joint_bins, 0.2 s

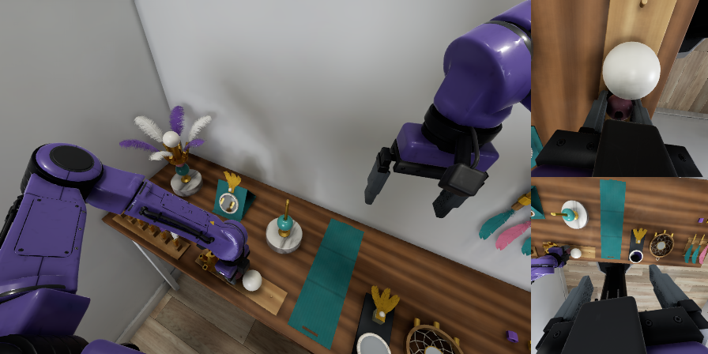R joints 150 39 60 110 100 108 -157, 401 -138 447, 0 0 -100, 0 -100 0, 94. L joints 99 39 42 118 -91 -58 -9, 374 173 21, 0 0 -100, -96 28 0, 39. Torso joints 824. Base. Camera 128 20 740, 66 17 -73, 24 -97 0

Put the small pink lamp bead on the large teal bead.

128 128 128 128 128 128 128 255 136 131 128 134 134 124 127 95 128 128 128 128
